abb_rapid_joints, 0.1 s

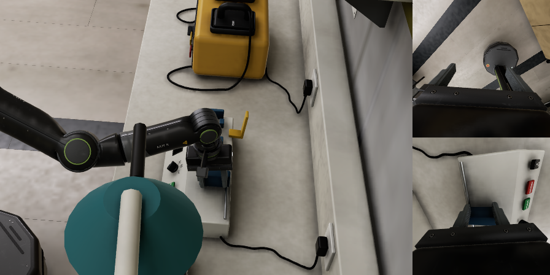R joints 36 59 48 45 -91 108, 530 -685 113, 11 -11 -99, -70 70 -15, 47. L joints -10 147 141 -54 42 -143, 311 318 278, 0 0 -100, 0 -100 0, 110. Torso joints 769. Camera -151 -1336 1301, 48 48 -73, 75 -66 5
T_ROB_R: MoveAbsJ [36.0,58.7,47.7,44.6,-90.7,108.0], vmax, fine, tool0;
T_ROB_R: g_MoveTo 46.5;
T_ROB_L: MoveAbsJ [-9.7,146.5,141.1,-54.3,41.8,-142.6], vmax, fine, tool0;
T_ROB_L: g_MoveTo 110.0;
Set_torso [769.0];

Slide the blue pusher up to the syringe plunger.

T_ROB_R: MoveAbsJ [35.2,59.7,48.6,45.7,-90.8,108.0], vmax, fine, tool0;
T_ROB_R: g_MoveTo 86.5;
T_ROB_L: MoveAbsJ [-9.6,146.4,141.2,-54.4,41.9,-142.4], vmax, fine, tool0;
